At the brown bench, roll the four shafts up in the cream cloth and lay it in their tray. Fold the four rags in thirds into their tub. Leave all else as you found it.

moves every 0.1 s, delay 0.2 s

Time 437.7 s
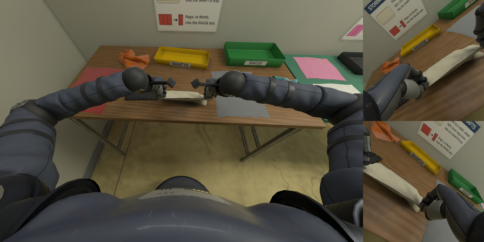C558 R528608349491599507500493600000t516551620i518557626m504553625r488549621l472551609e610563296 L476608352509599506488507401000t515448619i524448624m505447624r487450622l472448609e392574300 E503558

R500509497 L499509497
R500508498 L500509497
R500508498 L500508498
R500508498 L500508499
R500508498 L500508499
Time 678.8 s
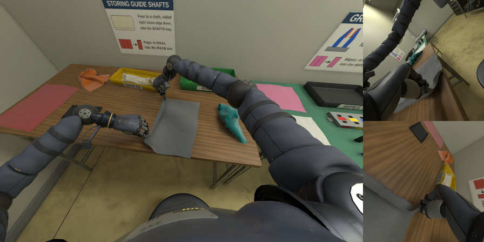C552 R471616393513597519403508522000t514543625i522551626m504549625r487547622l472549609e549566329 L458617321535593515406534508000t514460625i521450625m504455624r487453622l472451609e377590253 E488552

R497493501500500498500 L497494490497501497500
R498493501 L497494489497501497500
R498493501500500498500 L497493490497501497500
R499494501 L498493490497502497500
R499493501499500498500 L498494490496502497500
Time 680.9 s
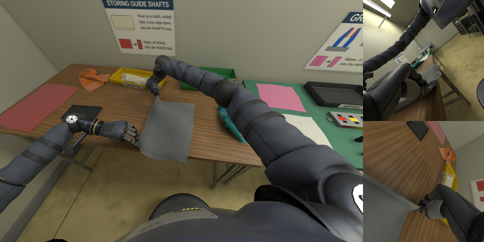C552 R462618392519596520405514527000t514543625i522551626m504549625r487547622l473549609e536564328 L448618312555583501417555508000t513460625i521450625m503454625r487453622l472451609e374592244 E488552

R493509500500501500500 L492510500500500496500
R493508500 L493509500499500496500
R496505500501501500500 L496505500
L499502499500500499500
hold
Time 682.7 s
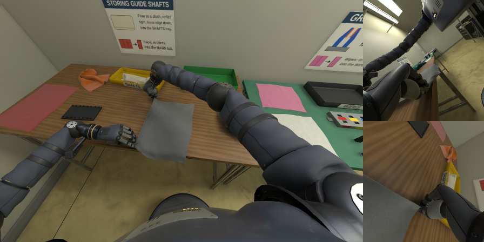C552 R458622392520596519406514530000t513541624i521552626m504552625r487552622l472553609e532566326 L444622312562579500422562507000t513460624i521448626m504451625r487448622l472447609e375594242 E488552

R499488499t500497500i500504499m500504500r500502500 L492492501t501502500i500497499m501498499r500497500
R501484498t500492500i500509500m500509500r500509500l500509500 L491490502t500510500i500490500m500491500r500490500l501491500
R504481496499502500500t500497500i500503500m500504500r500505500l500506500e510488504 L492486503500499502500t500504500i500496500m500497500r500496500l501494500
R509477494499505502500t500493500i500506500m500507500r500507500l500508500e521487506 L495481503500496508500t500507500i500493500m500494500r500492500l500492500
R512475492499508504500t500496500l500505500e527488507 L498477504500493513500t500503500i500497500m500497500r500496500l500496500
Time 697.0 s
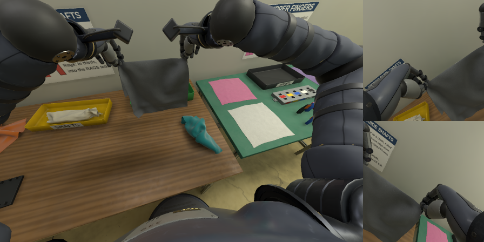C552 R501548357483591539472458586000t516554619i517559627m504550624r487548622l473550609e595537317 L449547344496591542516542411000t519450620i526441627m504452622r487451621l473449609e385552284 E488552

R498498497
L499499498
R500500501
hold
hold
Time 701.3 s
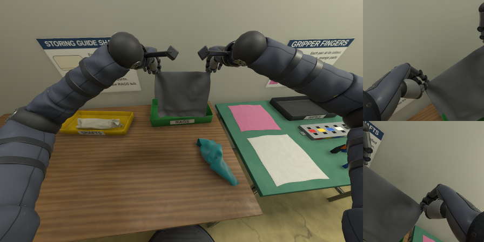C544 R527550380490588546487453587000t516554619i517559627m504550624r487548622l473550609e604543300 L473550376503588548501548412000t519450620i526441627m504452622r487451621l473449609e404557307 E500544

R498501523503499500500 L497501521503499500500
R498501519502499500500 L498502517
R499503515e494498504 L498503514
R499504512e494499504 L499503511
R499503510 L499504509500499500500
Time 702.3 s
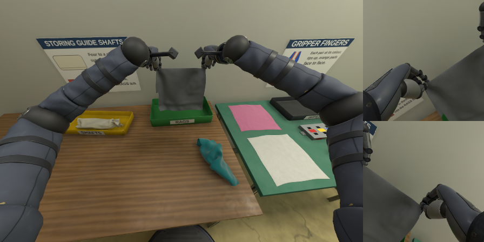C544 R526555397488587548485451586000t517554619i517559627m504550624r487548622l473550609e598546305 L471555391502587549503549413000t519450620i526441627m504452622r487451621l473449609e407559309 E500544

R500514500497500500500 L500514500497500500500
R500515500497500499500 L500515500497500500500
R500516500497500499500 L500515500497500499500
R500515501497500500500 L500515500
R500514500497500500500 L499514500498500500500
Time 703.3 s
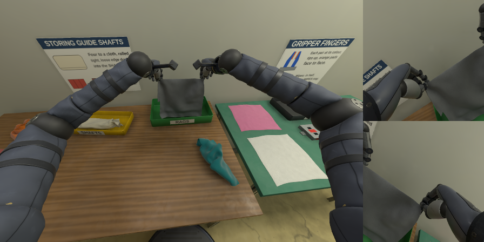C544 R525567397489591541484458589000t517554619i517559627m504550624r487548622l473550609e597551306 L471567391503591542503542409000t519450620i526441627m504452622r487451621l473449609e407564308 E500544

hold
R500499500
R500498500
hold
hold
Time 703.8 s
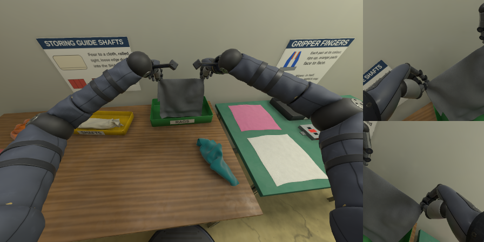C544 R525566397489591541484458589000t517554619i517559627m504550624r487548622l473550609e597550306 L471567391503591542503542409000t519450620i526441627m504452622r487451621l473449609e407564308 E500544

hold
hold
hold
hold
hold
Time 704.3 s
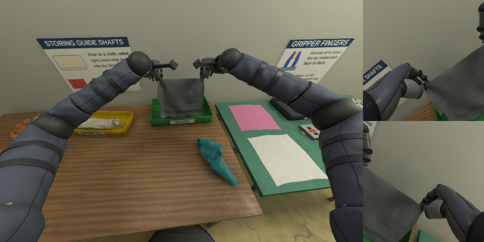C544 R525566397489591541484458589000t517554619i517559627m504550624r487548622l473550609e597550306 L472566391503590542503542409000t519450620i526441627m504452622r487451621l473449609e407564308 E500544

hold
R500501500 L500501500
R500504501 L500505501
R500508502e500501500 L499509502
R500511504e500502500 L499511504
R500512506 L499512506
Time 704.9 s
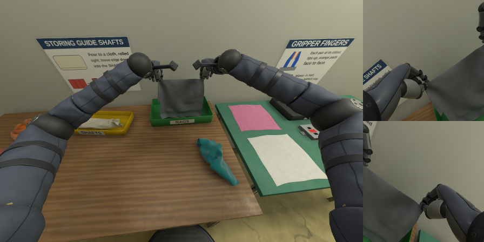C544 R525568397489591541484458589000t517554619i517560627m504550624r487548622l473550609e597551306 L472568392503591542503542409000t519450620i526441627m504452622r487451621l473449609e407564308 E500544

R499514509499500500500 L499513509499500500500
R499514512497501500500 L499514512497500500500
R498515514497500500500 L499515514496500500500e506500503
R498516516497500499500 L498516515497500500500e506500503
R498516516497500499500 L498515516497500499500
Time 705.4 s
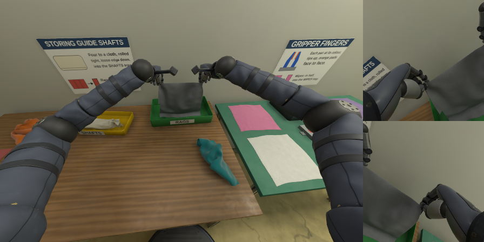C544 R525576403489592538485461591000t517554619i517560627m504550624r487548622l473550609e593554308 L471576397503592539503539408000t519450620i526441627m504452622r487451621l473449609e409567309 E500544

R498515517497500500500 L498516517497500499500
R498516517497500500500 L498517518497500500500
R498516518497500500500 L498517518497500500500
R499517518497500499500 L498516517497500499500
R499516518497500499500 L498516517497500499500
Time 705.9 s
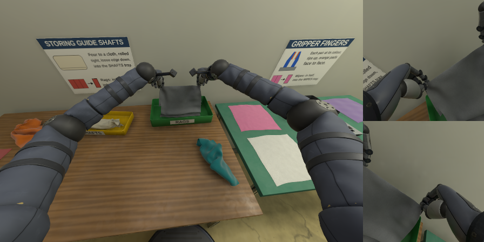C544 R524584412489594532484467593000t517554619i517560627m504550624r487548622l473550609e584556312 L470585406504594533503533406000t519449620i526441627m504452622r487451621l473449609e414568311 E500544

R498516517497501500500 L498516517497500500500
R498516517497501500500 L498516517497500500500
R498516518497500500500 L498516518497500500500
R498514517498500500500 L498515517498499500500
R499509510499500499500 L499509510
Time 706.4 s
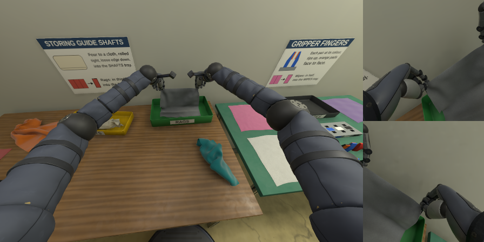C544 R523593420490596526484472595000t517554619i517560627m504550624r487548622l473550609e574558315 L469593415504596528503528404000t519449620i526441627m504452622r487451621l473449609e420569313 E500544

R500503503 L500502503500500500500
L500499499
hold
hold
hold
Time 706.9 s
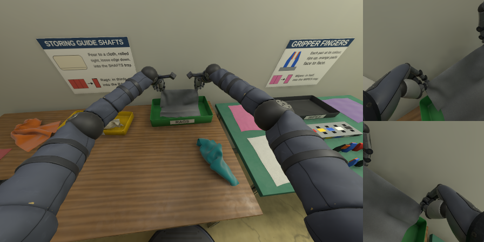C544 R522596424491596525484474595000t517554619i517560627m504550624r487548622l473550609e566559316 L469596418504596526504526404000t519449620i526441627m504452622r487451621l473449609e425568314 E500544

hold
hold
hold
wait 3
R501500494498500500500 L501500494498500500500
R502501487497500500500 L501501487497500500500
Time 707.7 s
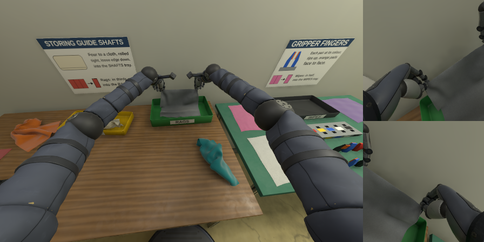C544 R522596424491596525484474595000t517554619i517560627m504550624r487548622l473550609e566559316 L469596418504596526504526404000t519449620i526441627m504452622r487451621l473449609e425569314 E500544

R502502484497500500500e519497497 L502502484497500499500
R502503484496500500500 L502503484497500499500
R501504484496500500500 L501504485496500500500e490499497
R501507484496500499500 L501506485496500500500e491501497
R502509484496500499500 L501508484496500500500e492504497
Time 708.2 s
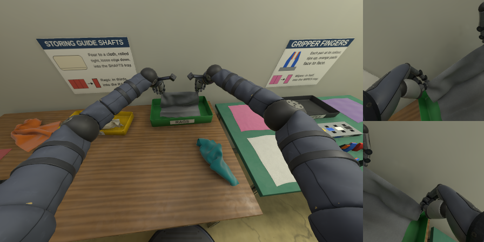C544 R523597416491598519484479597000t517554619i517560627m504550624r487548622l473550609e574559315 L470598410505598521504521402000t519449620i526441627m504452622r487451621l473449609e420570312 E500544

R502510485496500500500 L502510484496500500500
R502512485496500500500 L502512485496500499500
R502513485496500500500 L501513485496500499500
R501515485496500500500 L501514486496500500500
R501516486497500499500 L501516486496500500500
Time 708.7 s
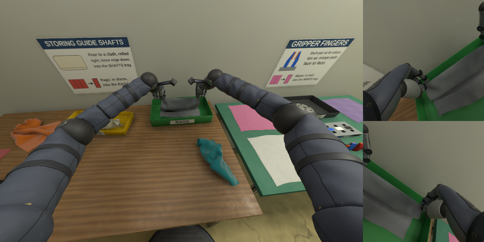C544 R524603408491599513484486598000t517554619i517560627m504550624r487548622l473550609e581561313 L470603402506599514504514401000t519449620i526441627m504452622r487451621l473449609e416573310 E500544

R501516487497500499500 L502516487
R502517487497500500500 L501517487498500500500
R502517488497500500500 L501517488497500500500
R501517489498500500500 L501517489497500499500
R501516490498500500500 L501516489
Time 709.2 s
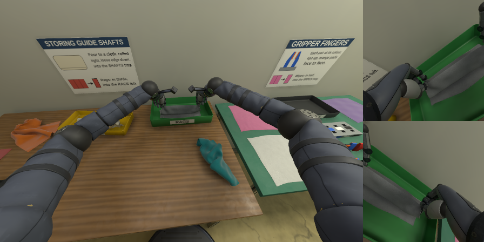C544 R525612400492599507484492598000t517554619i517560627m504550624r487548622l473550609e585565311 L471612395506599509504509400000t519449620i526441627m504452622r487451621l473449609e414578308 E500544

R501515490498500500500 L501515490498500500500
R501513490 L501514491
R501513491499500500500 L501513492
R501509495e503499499 L501508495
Re500497500 L500503498e498498500
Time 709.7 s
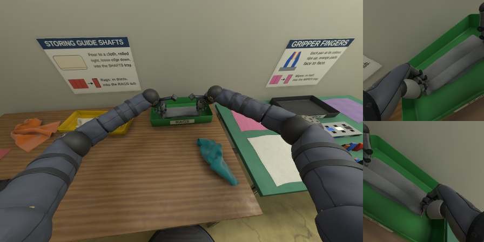C544 R525620395492600505484494599000t517554619i517560627m504550624r487548622l473550609e588569309 L472620390506600506504506400000t519449620i526440627m504452622r487451621l473449609e412582306 E500544

hold
hold
hold
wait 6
R500494501503500500500t502514492i503478491 L500494501503500500500t499484491i494520492m501502499
R500487502507500500500t501510495i503480493m500497498 L500488502506500501500t499488494i494518493m501501500
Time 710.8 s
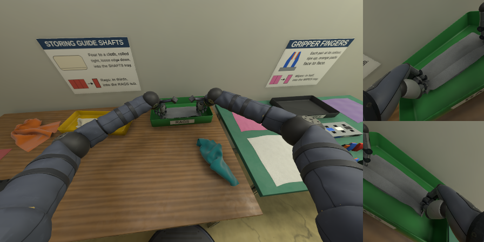C544 R525621395492600504484494599000t517554619i517560627m504550624r487548622l473550609e588568309 L472621389506600506504506400000t519449620i526440627m504451622r487451621l473449609e411582305 E500544

R500483503508500501500t500507497i499483494 L500484503508500501500t499491496i495516494m501500500
R499483504508500501500t499504499i494488496m500498499 L499483504509500501500t499494498i497515495m500500501
R499482508510500501500t500502499i496488495m500499499 L499481508510500501500t499495498m500499501
R498481511511500501500t500502499i498486495r500499500 L499480511511500501500t499496499i497514496
R499481513511500501500t500501499i498486495l500499500 L499480513511500501500t499497499
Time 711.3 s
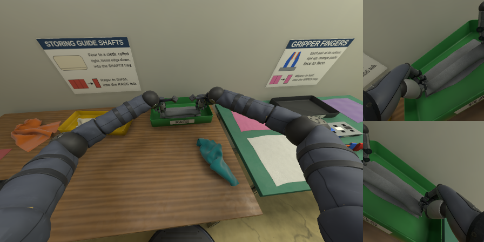C544 R525614397491598517484482597000t517554620i522559627m504550624r487548622l473550609e591567308 L471614392505598518504518402000t518449621i523440627m504451623r487451621l473449609e409581305 E500544

R499481514511500501500t499500500 L498481514511500501500
R499483515510500501500i498487496m501499500 L498483516510500501500r500501500l500501500
R498486516508500501500 L498485517508500501500t499497499
R498488517507500501500t499500501 L498488517507500500500
R498489518506500501500 L499490517506500500500t499498499
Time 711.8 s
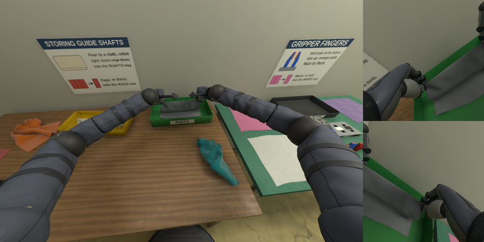C544 R524604405489593535484463592000t517553620i522558627m504549624r487547622l473549609e590567309 L471604400503593537504537407000t517450621i522439627m504451623r487452621l472450609e410580306 E500544

R498491517506500501500m500500499e491497504 L498491516506500501500e504495504
R498492516506500500500 L498492516506500501500
R499494515505500500500m500499499 L498495516505500500500
R499496516 L499497515503500500500
R499499515502500501500 L498498515502500500500
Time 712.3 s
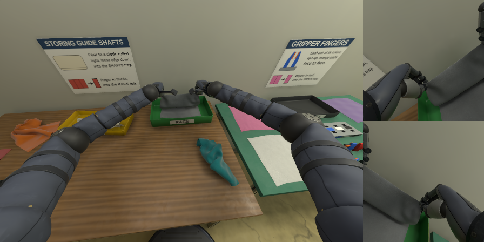C544 R523599415488589545484454587000t517553620i522559627m504550624r487547622l473549609e585566311 L470599409502589546503546411000t517450621i522440627m504452623r487452621l472450609e413578308 E500544

R499500514502500500500 L499499514502500500500
R499500514502501500500 L499500514502500500500
R498499513 L498500513
R499500508501500500500 L499500508501500500500
hold
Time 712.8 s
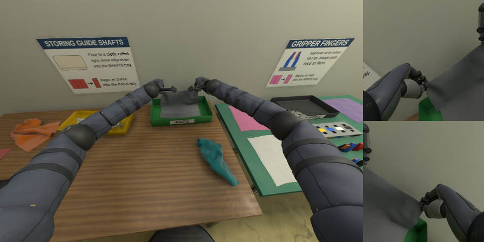C544 R523598423488587548485451586000t517553620i522559627m504549625r487547622l473549609e578566313 L469598417502587549503549413000t517450621i522440627m504452623r487452621l472450609e418577310 E500544

R501500500501500500500
hold
L499500500
hold
hold
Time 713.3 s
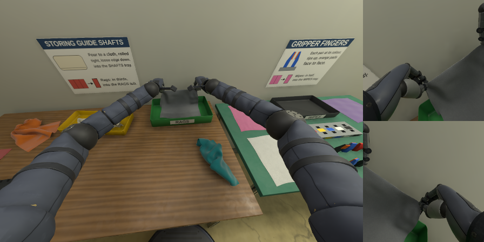C544 R522598424488586549485450585000t517553620i522559627m504549625r487547622l473549609e577566313 L469598419502587550503550413000t517450621i522440627m504452623r487452621l472450609e418577310 E500544

hold
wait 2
R501504493 L501504493
R501508487 L501508486
R502510483 L502510483
R502510482 L502510482e489506494
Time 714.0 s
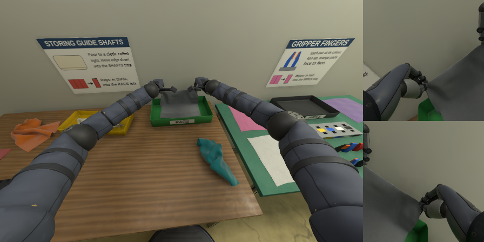C544 R523600422488586549485450585000t517553620i522559627m504549625r487547622l473549609e580568312 L469600416502587550503550413000t517450621i522440627m504452623r487452621l472450609e416579309 E500544

R502510482498500500500 L502511482499500500500
R502511482497500500500e514501494 L502511482497500500500
R501511481496500500500e513501494 L502511482496500500500
R502512481496500499500e512503494 L502511481496500500500
R502512481495500499500 L502512480495500499500
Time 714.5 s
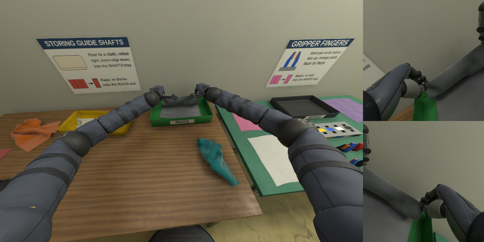C544 R524606412488588546485453587000t517553620i522559627m504549625r487547622l473549609e588571309 L470606406502588548503547412000t517450621i522440627m504452623r487452621l472450609e411582305 E500544

R502512481493500499500 L502512481493500499500
R502512481493500500500 L502512481493500499500
R502512481493500500500 L502512481493500500500
R502512482492500499500 L501512483493500500500
R501511484492500499500 L501511484492500499500
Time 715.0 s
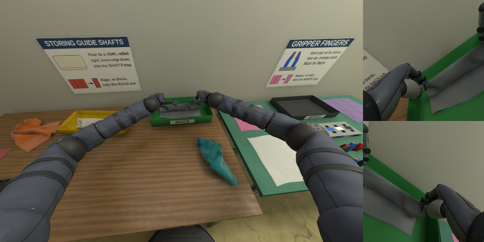C544 R525612402489592537485461591000t517553620i522559627m504549625r487547622l473549609e592572306 L471612397503592539504539408000t517450621i522440627m504452623r487452621l472450609e409584303 E500544

R501511485493500499500 L501511484492500499500
R501510485494500499500 L502510486493501499500
R502506491496500499500 L501507491
R501502497
hold
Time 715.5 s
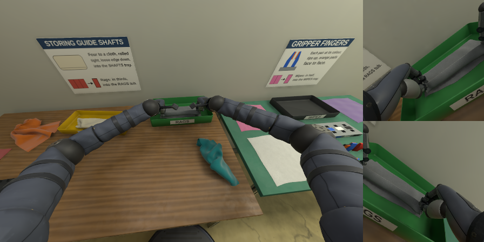C544 R525618394491596526484473595000t517553620i522559627m504549625r487547622l473549609e595572305 L472618388505596527504527404000t517450621i522440627m504452623r487452621l472450609e407586302 E500544

L500499500
hold
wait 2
R500501498496500500500e499494502 L500501498496500500500
R500502496493500500500e498491503 L500502496493500500500
R501501495492500499500 L500502495492500499500
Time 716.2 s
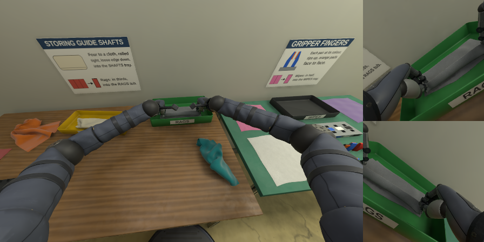C544 R526618393491597524484474595000t517553620i522559627m504549625r487547622l473549609e595572305 L472618388505596526503526403000t517450621i522440627m504452623r487452621l472450609e407586302 E500544

R501502494492500499500 L501502495492500499500
hold
L500500499498500500500
L500500499
hold
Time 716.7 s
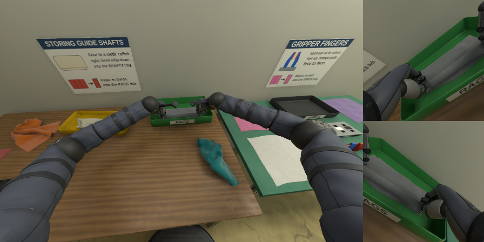C544 R526619391492599513484485598000t517553620i522559627m504549625r487547622l473549609e594569306 L472619385506599515504515401000t517450621i522440627m504451623r487452621l472450609e408585303 E500544

hold
R500499501498500500500t499499500i499487496m500500499l500501500 L500499501498500500500t499499500i499513496
R500498502496500500500t499494502i499490497m500502500r500503500l499504500 L500498502497500500500t498504501i499510496m500496501r500496500l500496500
R499498503496500499500t498484504i499498498m500508501r500510500l499509501 L499497503496500499500t498512503i499503498m500490502r500490501l499490500
R499498503496500499500i499497498m500507501l500507500 L499498503496500499500t497514503i499503498m500491502r500491500l500492500
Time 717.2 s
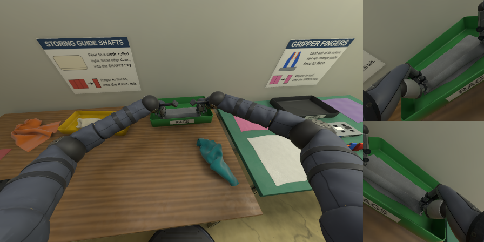C544 R526619391492599510484488598000t517553620i522559627m504549624r487548622l473550609e593569307 L472619386506599512504512401000t518450621i522440627m504451623r487451621l473449609e408584303 E500544

R500498503496500499500t497476504i499505498m500514501r500513501l500512500 L499498503496500500500t497521504i499497498m500485502r501493499l500488500
R500497502497500500500t499486501r500508500 L500498503497500500500m500491500r500492500l501493500
R499498501498500500500t500493500i500506500m500506500r500506500l500508500 L501498502498500500500t500506500i500495500m500495500l500494500
hold
R500500500 Lm500501500
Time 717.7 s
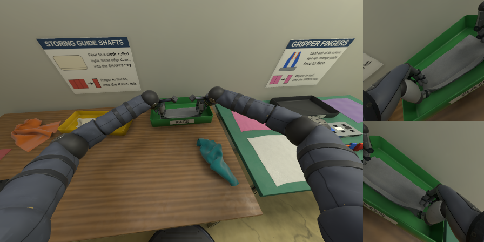C544 R525618392492600504484494599019t515530624i521563625m504563625r487563622l472565609e590567308 L472618387506600506504505400020t515471625i521437625m504436625r487438622l473435609e410582305 E500544

hold
hold
hold
R501501500
hold
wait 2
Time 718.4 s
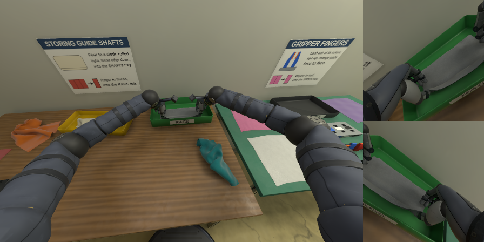C544 R526618392493600504484495599019t515530624i521563625m504564625r487564622l472566609e590567308 L472618387506600506504505400019t515470624i521436625m504436625r487436622l472434609e410582305 E500544

R500497499498500500500i500501500m500501500r500501500l500501500 L500496499498500500500t500501500i500499500m500499500r500499500l500499500e500494503
R500493499495500500500t500499500i500502500m500502500r500502500l500502500 L500492499495500499500t500502500i500498500m500498500r500498500l500498500
R500490499494500499500 L500491499494499499500
R500489498495500499500t500497500i500503500m500502500r500502500l500502500 L500490498494500499500t500502500i500498500m500498500r500497500l500497500
R500483498i500502500 L500484497497500500500l500498500
R500477497t500497500i500503500m500502500r500502500l500502500 L500477497500500500500t500503500i500498500m500498500r500497500l500497500
